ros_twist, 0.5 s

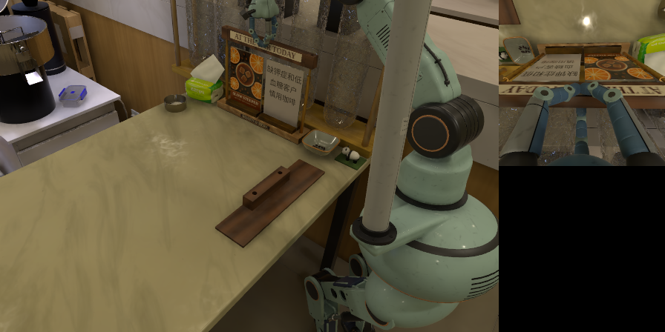R 598 110 306, 1 -7 -100, 99 -11 2, 16, tips 0 -10 144, 6 0 145, -28 15 147. Base. Camera -457 688 749, 69 -36 -63, -43 -90 3

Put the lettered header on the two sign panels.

twist: {linear: {x: -0.001, y: -0.001, z: -0.024}, angular: {x: 0.00, y: 0.00, z: 0.01}}
gripper: {position: 0.001}
thumb: {thumb_x: 0.000, thumb_y: 0.000, thumb_z: 0.000}
index: {index_x: 0.000, index_y: 0.000, index_z: 0.000}
middle: {middle_x: 0.000, middle_y: 0.000, middle_z: 0.000}
cmd_vel: {linear: {x: 0.000, y: 0.000}, angular: {z: 0.000}}
